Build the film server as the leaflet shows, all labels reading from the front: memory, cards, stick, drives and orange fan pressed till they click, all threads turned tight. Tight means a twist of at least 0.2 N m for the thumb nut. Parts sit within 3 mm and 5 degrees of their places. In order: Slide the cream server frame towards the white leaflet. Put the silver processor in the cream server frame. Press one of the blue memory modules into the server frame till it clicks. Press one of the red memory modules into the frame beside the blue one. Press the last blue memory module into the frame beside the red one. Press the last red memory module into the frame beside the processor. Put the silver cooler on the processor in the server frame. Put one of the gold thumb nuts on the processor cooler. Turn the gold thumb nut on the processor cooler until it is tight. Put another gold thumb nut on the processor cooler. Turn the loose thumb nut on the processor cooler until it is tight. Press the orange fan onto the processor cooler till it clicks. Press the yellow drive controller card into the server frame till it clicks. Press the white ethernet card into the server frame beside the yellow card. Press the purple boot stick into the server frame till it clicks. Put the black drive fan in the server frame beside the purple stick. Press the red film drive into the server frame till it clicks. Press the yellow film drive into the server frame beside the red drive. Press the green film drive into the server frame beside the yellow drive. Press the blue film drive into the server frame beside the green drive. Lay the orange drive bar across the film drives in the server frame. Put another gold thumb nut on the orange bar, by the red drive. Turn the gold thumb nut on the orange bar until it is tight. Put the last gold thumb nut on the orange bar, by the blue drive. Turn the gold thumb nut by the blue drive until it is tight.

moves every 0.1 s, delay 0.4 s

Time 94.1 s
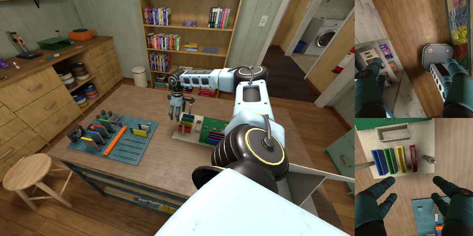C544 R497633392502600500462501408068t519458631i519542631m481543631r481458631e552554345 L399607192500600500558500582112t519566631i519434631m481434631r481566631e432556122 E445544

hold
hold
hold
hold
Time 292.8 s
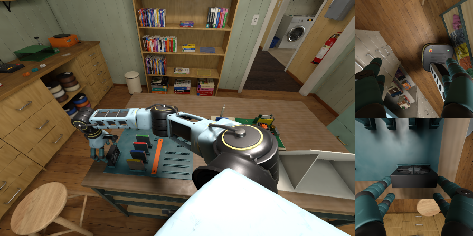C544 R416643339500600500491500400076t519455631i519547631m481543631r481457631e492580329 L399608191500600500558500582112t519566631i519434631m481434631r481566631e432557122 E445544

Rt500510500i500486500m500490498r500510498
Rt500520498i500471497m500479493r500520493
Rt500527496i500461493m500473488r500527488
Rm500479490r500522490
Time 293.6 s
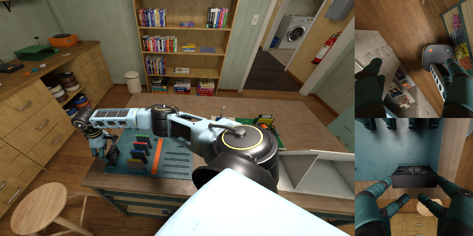C544 R416643339500600500491500400073t519457631i519546631m481507624r481493624e492580329 L399608191500600500558500582112t519566631i519434631m481434631r481566631e432557122 E445544

R502486500
R504471500
R516456504
R531448508
R545444513
R555445516
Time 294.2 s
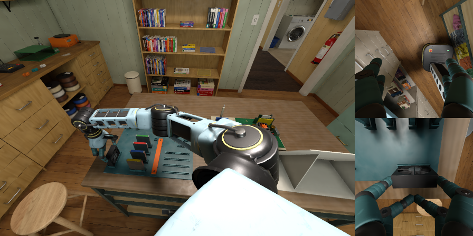C544 R416641339500600500491500400073t519457631i519546631m481506625r481494625e493579330 L399608191500600500558500582112t519566631i519434631m481434631r481566631e432556122 E445544

R564454519
R570466520
R576479522
R579489522
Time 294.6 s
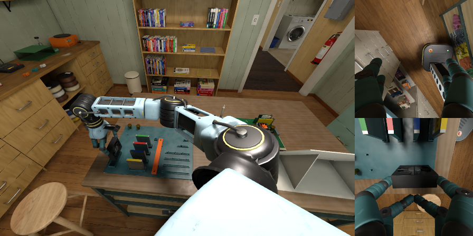C544 R426624342499600500491500400073t519457631i519546631m481506625r481494625e505575340 L399608191500600500558500582112t519566631i519434631m481434631r481566631e433557122 E445544

R581494523
R582496523499501499500
R581496523
R581496522
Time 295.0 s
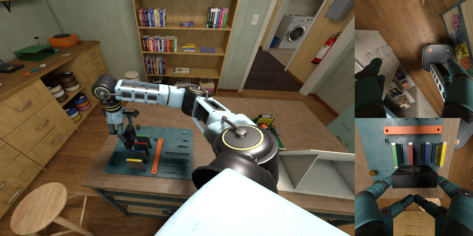C544 R448614349499600500491500400073t519457631i519546631m481506625r481494625e528571346 L399608191500600500558500582112t519566631i519434631m481434631r481566631e432557122 E445544

R581496522
R581496523
R581496523
R581495523
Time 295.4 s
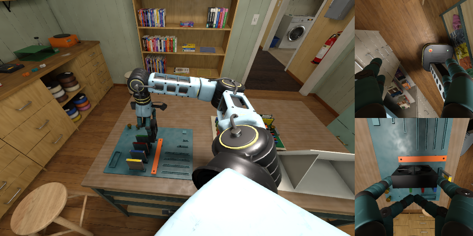C544 R475612356499600500490500400073t519457631i519546631m481506625r481494625e554562344 L399608191500600500558500582112t519566631i519434631m481434631r481566631e432556122 E445544

R580495522e538460461
R580495522500501499500e533470461
R580495522
R580496522
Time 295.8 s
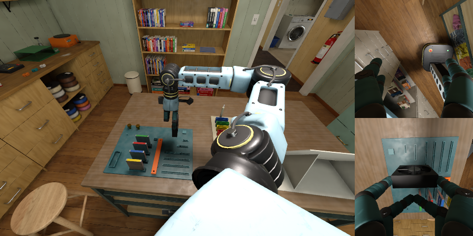C544 R501611364499600500490499400073t519457631i519546631m481506625r481494625e574546333 L399608192500600500558500582112t519566631i519434631m481434631r481566631e431556122 E445544

R580496522
R580496522
R580496523
R579499522e508501488
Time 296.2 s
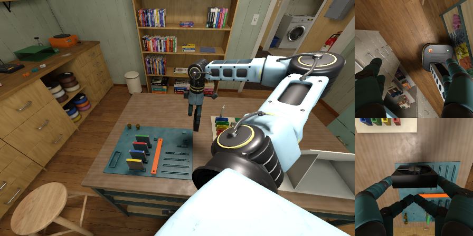C544 R528610372499600499490499401073t519457631i519546631m481506625r481494625e584536320 L399608192500600500558500582112t519566631i519434631m481434631r481566631e431556122 E445544

R574513521
R567530519
R562545518
R556551516
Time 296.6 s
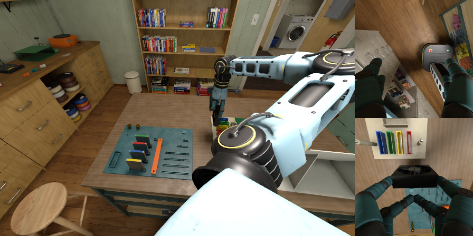C544 R555609380499600499489499401073t519457631i519546631m481506625r481494625e587534314 L399608192500600500558500582112t519566631i519434631m481434631r481566631e431556122 E445544

R543550512501501499500
R527544507
R513530503
hold
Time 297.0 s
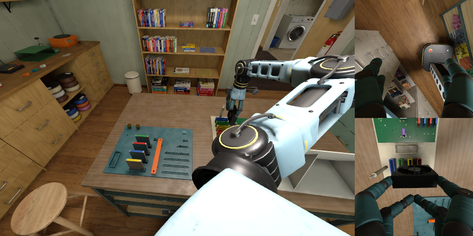C544 R577619386499600499489499401073t519457631i519546631m481506625r481494625e587539317 L399608192500600500558500582112t519566631i519434631m481434631r481566631e431556122 E445544

hold
hold
R499500499500500499500
hold
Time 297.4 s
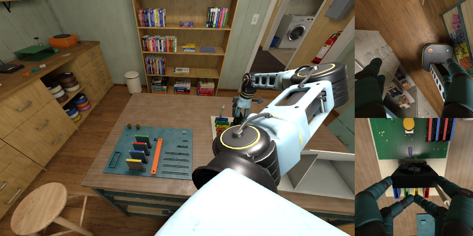C544 R587633389499600499488499401073t519457631i519546631m481506625r481494625e585544321 L399608192500600500558500582112t519566631i519434631m481434631r481566631e431556122 E445544

hold
R500500500
R500501502
R500503502499499500500
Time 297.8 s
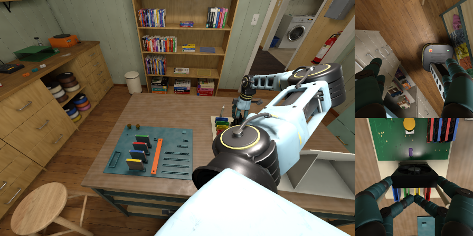C544 R587634389500600499488499401073t519457631i519546631m481506625r481494625e585544321 L399608192500600500558500582112t519566631i519434631m481434631r481566631e431556122 E445544

R500505502
R500506500
R499506500
R499505499
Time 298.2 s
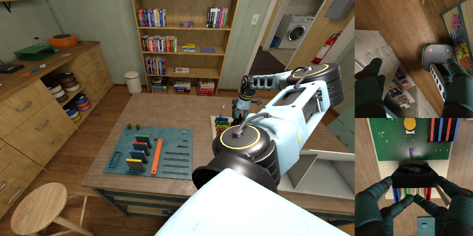C544 R587634390500600499489499401073t519457631i519546631m481506625r481494625e584545322 L399608192500600500558500582112t519566631i519434631m481434631r481566631e431556122 E445544

R500505499
R500506499
R500506499
R500506499
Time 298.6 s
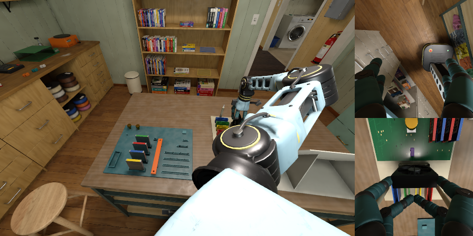C544 R587637390500600498489498401073t519457631i519546631m481506625r481494625e584546323 L399608192500600500558500582112t519566631i519434631m481434631r481566631e431556122 E445544

R500506499
R500506499
R500505499
R500505499
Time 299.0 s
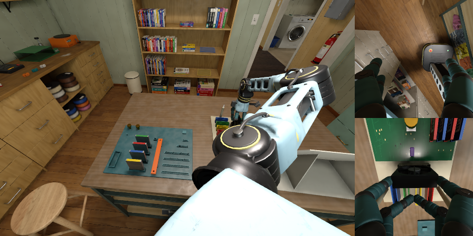C544 R587639390500600498489498401073t519457631i519546631m481506625r481494625e583547324 L399608192500600500558500582112t519566631i519434631m481434631r481566631e431556122 E445544

R500506499
R500506499e500505500
R500506499
R500506499
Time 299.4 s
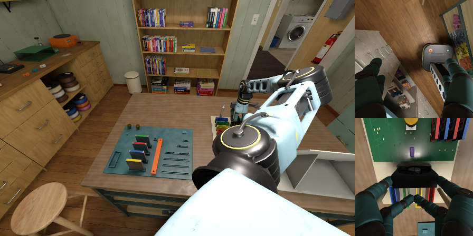C544 R587641390500600498489498401073t519457631i519546631m481506625r481494625e582548325 L399608192500600500558500582112t519566631i519434631m481434631r481566631e431556122 E445544

R500506498
R500499499
hold
hold
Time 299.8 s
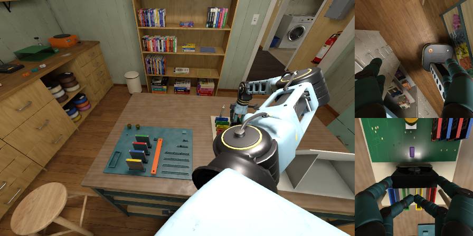C544 R587643390500600499489499401073t519457631i519547631m481506625r481494625e582549325 L399608192500600500558500582112t519566631i519434631m481434631r481566631e431556123 E445544

hold
hold
hold
Rt500517499i500473497m500495497r500505497
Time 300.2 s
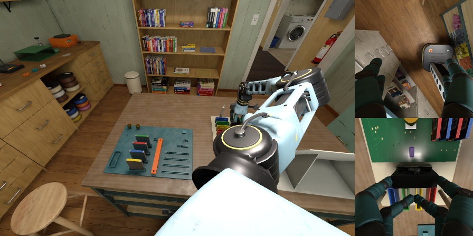C544 R587643390500600499489499401073t519457631i519546631m481506625r481494625e582549325 L399608192500600500558500582112t519566631i519434631m481434631r481566631e431556122 E445544

Rt500504500i500494500m500499499r500501499
Rt500498500i500501500m500502500r500498500
Rt500496500i500503500m500503500r500497500
Rt500494500i500506500m500509502r500491502
Rt500482500i500518500m500536506r500464506
Rt500488500i500514500m500540505r500460505
Rt500497500i500505500m500533503r500467503
Rt500506500i500495500m500518500r500482500
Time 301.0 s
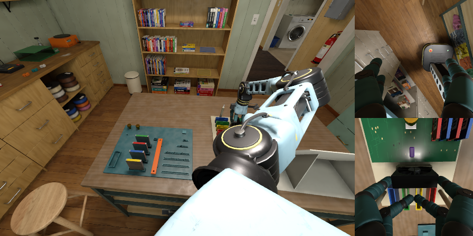C544 R587643390500600499489499401080t519454631i519550631m481508625r481491626e582549325 L399608192500600500558500582112t519566631i519434631m481434631r481566631e431556122 E445544

Ri500492500m500509499r500491499
Ri500492500
hold
R500495499m500501500
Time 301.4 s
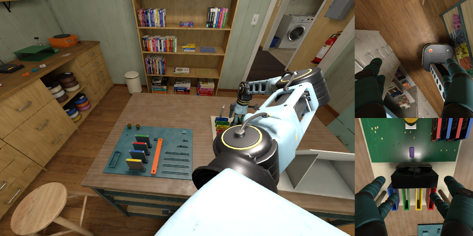C544 R587643390500600498489498401103t519443631i519562631m481547632r481453632e582549325 L399608192500600500558500582112t519566631i519434631m481434631r481566631e431556122 E445544

R498481498
R490468495
R470462489
R450463483t500509500i500492500m500491500r500509500
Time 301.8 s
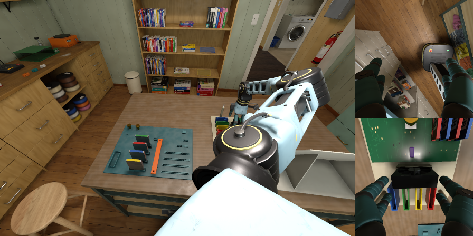C544 R587643390500600498489498401091t519447631i519553631m481552631r481447631e582549325 L399608192500600500558500582112t519566631i519434631m481434631r481566631e431556122 E445544

R435468478t500512500i500489500m500488500r500512500
R429474476t500512500i500489500m500488500r500512500e503484490
R425484475500499500500t500512500i500489500m500488500r500512500e500492497
R423492474t500512500i500489500m500488500r500512500
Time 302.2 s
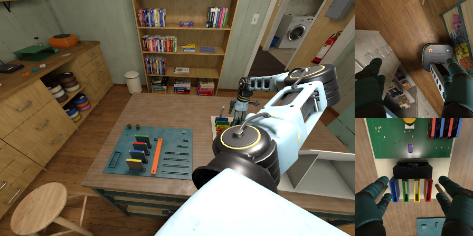C544 R581633388500600499489499401090t519447631i519553631m481553631r481447631e585542320 L399608192500600500558500582112t519566631i519434631m481434631r481566631e431556122 E445544

R422498474t500512500i500488500m500488500r500512500
R422500474t500512500i500488500m500488500r500512500
R422500473t500512500i500488500m500488500r500512500
R422500473500500501500t500505500i500487500m500489500r500511500
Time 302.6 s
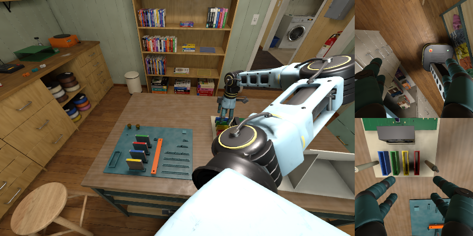C544 R558625381501600499490499401060t519463631i519540631m481538631r481462631e586538318 L399608192500600500558500582112t519566631i519434631m481434631r481566631e431556123 E445544

R422500473t500505500i500494500m500495500r500505500
R422500474t500503500i500494500m500496500r500504500
R423500474500499501500t500505499i500493498m500493498r500506498
R423500474t500501500i500498500m500498500r500501500
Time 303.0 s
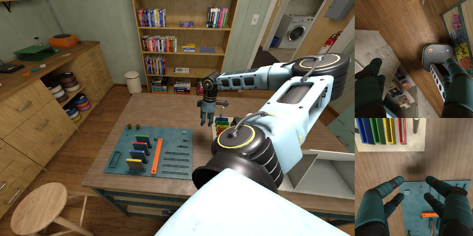C544 R532625372501600499490500401032t519478631i519526632m481524631r481476631e581541325 L399608192500600500558500582112t519566631i519434631m481434631r481566631e431556122 E445544

R423499474r500501500
R423499474
R424499474e440537524
R424499474e435533519
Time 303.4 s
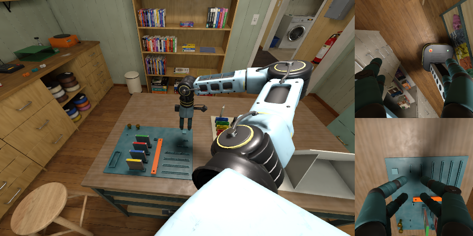C544 R506625364501600499490500400019t519482631i519517631m481517631r481482630e571551336 L399608192500600500558500582112t519566631i519434631m481434631r481566631e431556122 E445544

R424499474501499501500
R429502476
R446511481
R466517487
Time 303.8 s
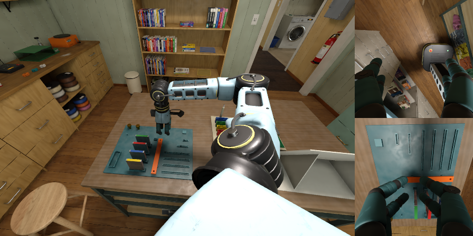C544 R480625356501600499491499400020t519482631i519518631m481518631r481482631e552564345 L399608192500600500558500582112t519566631i519434631m481434631r481566631e432557122 E445544

R484515493
R495508497
hold
hold
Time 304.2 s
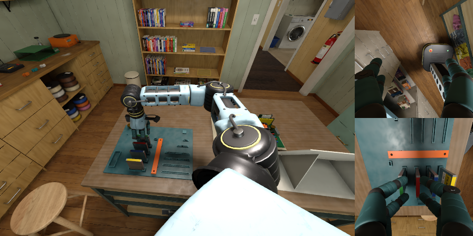C544 R458627348501600500492500400020t519482631i519518631m481518631r481482631e533571346 L399608192500600500558500582112t519566631i519434631m481434631r481566631e432556122 E445544

hold
R501507500
R502514500
R502519500
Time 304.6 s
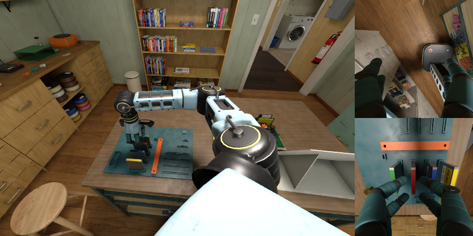C544 R455630347500600500491500400021t519482631i519518631m481518631r481482631e531572346 L399608191500600500558500582112t519566631i519434631m481434631r481566631e432557122 E445544

R502519500
R502514500
hold
hold
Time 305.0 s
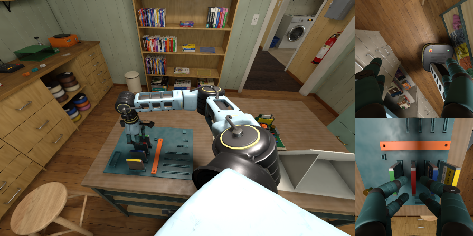C544 R455633348500600500492500400021t519482631i519518631m481518631r481482631e531574346 L399608192500600500558500582112t519566631i519434631m481434631r481566631e432556122 E445544

Rt500505500i500494500m500495500r500504500
hold
Rt500505500i500494500m500495500r500504500
Rt500505500i500494500m500495500r500504500
